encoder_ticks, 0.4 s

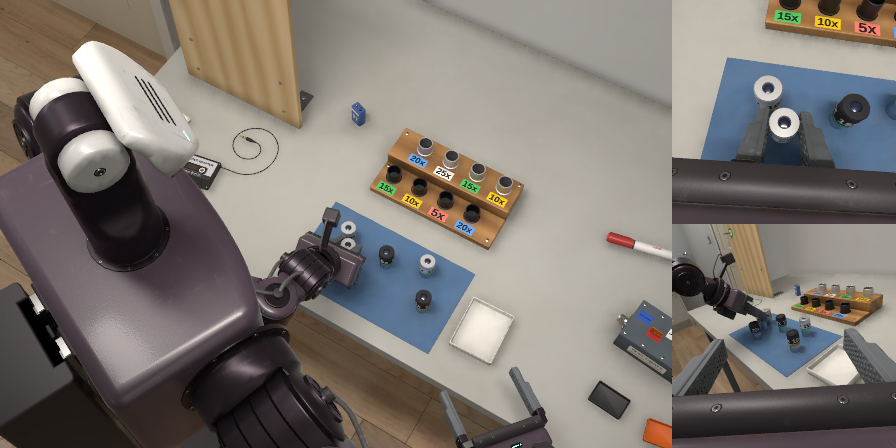R joints 17 60 -68 73 -2 67 -140, 399 -228 909, 26 96 -7, 96 -27 -11, 110. L joints -11 8 -48 88 62 -38 -162, 406 131 812, 62 30 -72, 44 -90 0, 27. Torso joints 865. Base. Camera 2 -448 2189, 26 40 -88, 81 -58 -2
2240,2731,1278,2878,2020,2807,450,110,1922,2144,1507,3053,2754,1615,206,27,865,0,0,2048

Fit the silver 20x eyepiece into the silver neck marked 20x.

2241,2730,1277,2877,2020,2807,450,110,1961,2186,1473,3168,2844,1517,99,0,865,0,0,2048
